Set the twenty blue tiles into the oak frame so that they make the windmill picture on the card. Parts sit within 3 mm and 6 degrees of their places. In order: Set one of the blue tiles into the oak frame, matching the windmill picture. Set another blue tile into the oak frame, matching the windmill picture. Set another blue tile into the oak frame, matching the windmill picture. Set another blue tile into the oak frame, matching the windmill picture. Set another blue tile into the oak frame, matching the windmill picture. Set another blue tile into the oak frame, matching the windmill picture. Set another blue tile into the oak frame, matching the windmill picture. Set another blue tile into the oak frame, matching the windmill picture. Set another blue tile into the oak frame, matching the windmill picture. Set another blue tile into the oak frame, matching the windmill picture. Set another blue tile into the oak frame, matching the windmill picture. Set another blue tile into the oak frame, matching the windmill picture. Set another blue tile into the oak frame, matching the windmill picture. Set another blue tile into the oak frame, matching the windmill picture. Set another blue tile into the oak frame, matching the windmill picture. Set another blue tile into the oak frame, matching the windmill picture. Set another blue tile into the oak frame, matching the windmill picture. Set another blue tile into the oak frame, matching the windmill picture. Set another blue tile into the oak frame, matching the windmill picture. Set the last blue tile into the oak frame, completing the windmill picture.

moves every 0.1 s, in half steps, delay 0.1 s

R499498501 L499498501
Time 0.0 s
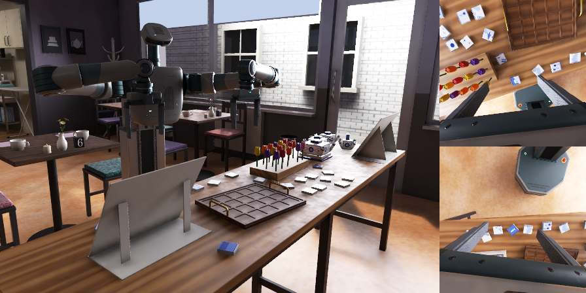C514 R426579588500600500580500560128e346523563 L531578640500600500420500440128e570523715

B502498500
B508493500
B516486500
B525479500
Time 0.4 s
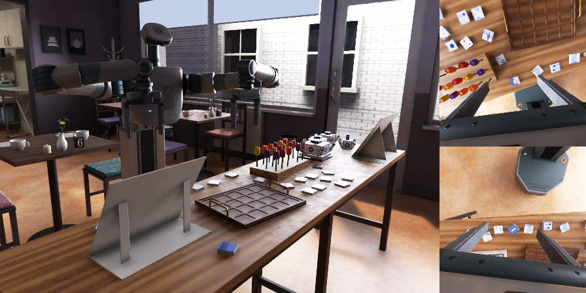C514 R426578586500600500580500560128e346523561 L531577638500600500420500440128e569523713

B532473499
B539467499
L497498500 B544462499
B549458500
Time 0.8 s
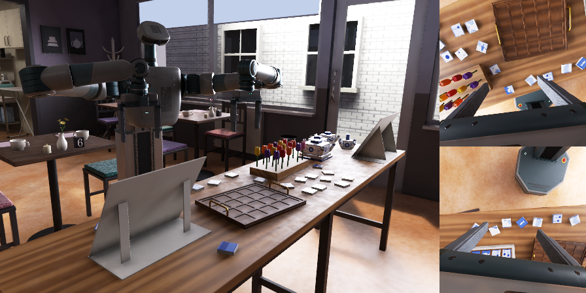C514 R425579567500600500580500560128e345523545 L530578619500600500420500440128e569523697

B552455500
B554454499
B555453499
B554454499
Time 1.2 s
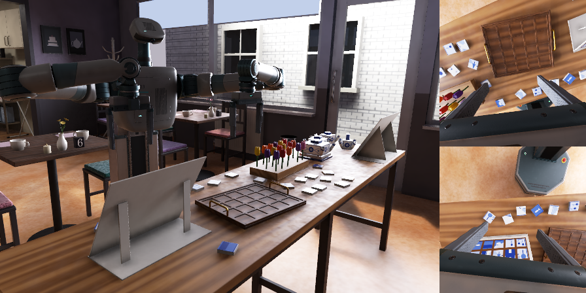C514 R423579538500600500580500560128e343523518 L528578591500600500420500440128e567523669

B552456500
B548459499
B543463499
B538468499
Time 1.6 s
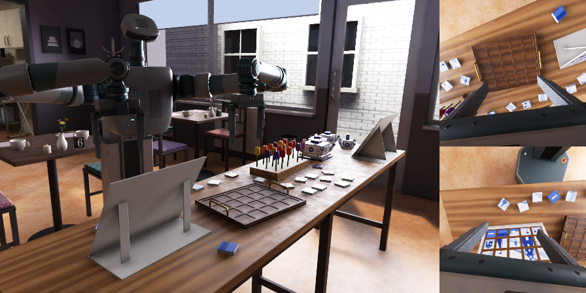C514 R421579511500600500580500560128e341523490 L526578563500600500420500440128e565522641

B531474500
B524480500
B515487500
B507494500
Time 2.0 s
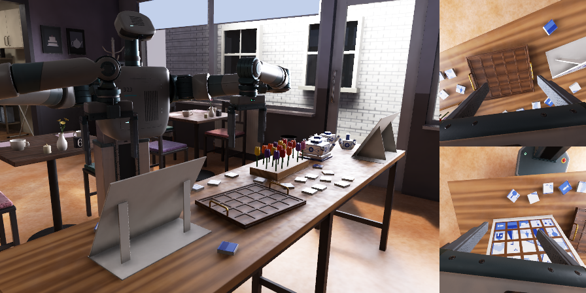C514 R420579495500600500580500560128e340523472 L525578547500600500420500440128e564522624

hold
hold
hold
hold
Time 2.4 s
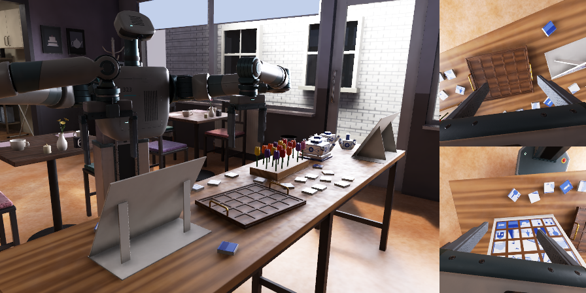C514 R420578495500600500580500560128e339523470 L525577547500600500420500440128e564522621

hold
hold
hold
hold
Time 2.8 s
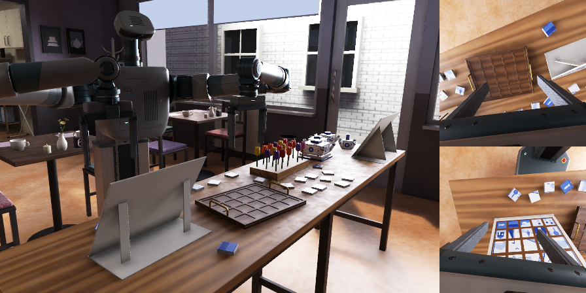C514 R420579494500600500580500560128e339523470 L525578546500600500420500440128e564523621

R500470503500516500460 L482508504500498500460
R504442501500532500460 L460520503500496500460
R530408496500552500460 L431534505500496500460
R561398493500566500480 L411544507499494499473
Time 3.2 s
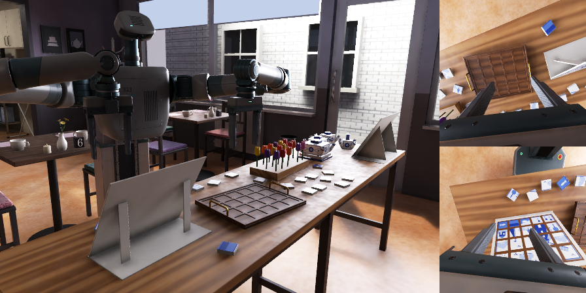C514 R420573494500600500586500551087e340521470 L522580547500600500421500439086e564523620

R603430487500574500500e607444494 L397552510500494500500
R637476484500576500500e633462494 L393558512500492500500
R657516481500576500500e647482496 L393558509499492501500
R663534478499578499500 L391558508499492501500
